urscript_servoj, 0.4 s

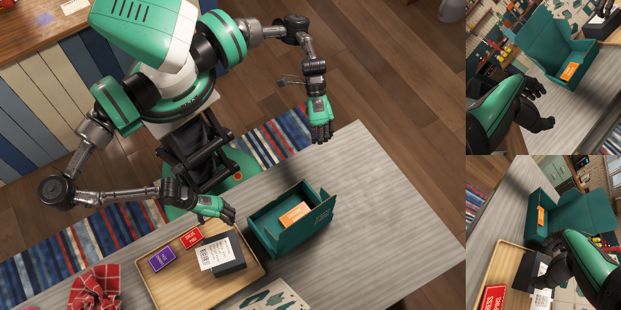R joints 76 71 -76 128 71 -52 -8, 444 -154 996, 27 -12 -96, 45 89 1, 73, tips 15 3 125, 21 90 126, 4 91 125, -12 91 122, -27 93 108. L joints 13 63 9 129 74 -77 4, 431 263 1065, 10 -4 -99, -85 51 -11, 52, tips 15 -13 124, 21 -80 125, 4 -80 125, -12 -81 122, -28 -83 109. Torso joints 290. Base. Camera 926 -293 2395, -40 20 -89, 60 79 -9
servoj([1.3255, 1.2336, -1.3183, 2.2378, 1.2419, -0.9083, -0.1389]) # right
rq_move(62) # right
set_thumb([0.015, 0.003, 0.125]) # right
set_index([0.021, 0.090, 0.126]) # right
set_middle([0.004, 0.091, 0.125]) # right
set_ring([-0.012, 0.091, 0.122]) # right
set_little([-0.027, 0.093, 0.108]) # right
servoj([0.2225, 1.0926, 0.1518, 2.2546, 1.2883, -1.3429, 0.0704]) # left
rq_move(117) # left
set_thumb([0.015, -0.013, 0.124]) # left
set_index([0.021, -0.080, 0.125]) # left
set_middle([0.004, -0.080, 0.125]) # left
set_ring([-0.012, -0.081, 0.122]) # left
set_little([-0.028, -0.083, 0.109]) # left
set_torso([0.290])
set_base([0.000, 0.000, 0.0000])

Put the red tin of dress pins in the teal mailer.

servoj([1.1838, 1.5655, -1.3559, 2.2329, 1.7348, -0.6612, -1.1109]) # right
set_thumb([0.015, 0.002, 0.125]) # right
set_ring([-0.012, 0.092, 0.122]) # right
servoj([0.2252, 1.0935, 0.1486, 2.2534, 1.2876, -1.3429, 0.0706]) # left
rq_move(116) # left
set_thumb([0.015, -0.014, 0.124]) # left
set_little([-0.028, -0.083, 0.110]) # left
set_base([0.000, 0.000, -0.0001])
